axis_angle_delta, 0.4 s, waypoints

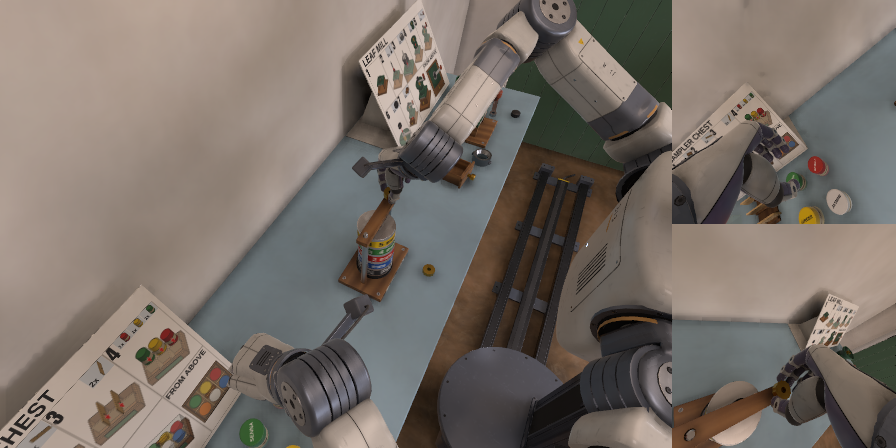R 503 -9 1063, 1 1 -100, 67 -74 0, 21, tips 15 29 124, 21 64 125, 3 65 126, -13 59 122, -28 61 109. L 489 404 1067, 0 0 -100, -100 5 0, 41, tips 15 -19 124, 21 -74 125, 4 -75 125, -13 -75 122, -28 -77 110. Base. Camera 311 505 1657, 33 -52 -79, -87 -50 -3

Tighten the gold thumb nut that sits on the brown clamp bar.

right position: 0.0 -0.1 0.0; rotation: -0.49 0.56 -0.67 0.5; gripper: 3.0; thumb: 0.0 -0.3 0.0; index: 0.0 0.6 0.0; middle: 0.0 0.5 0.0; ring: 0.0 0.5 0.0; little: 0.0 0.5 0.0
left position: 0.0 -0.1 0.0; gripper: 4.0; thumb: 0.0 0.0 0.0; index: 0.0 0.0 0.0; middle: 0.0 0.0 0.0; ring: 0.0 0.0 0.0; little: 0.0 0.0 0.0
base: 0.0 0.0 0.0
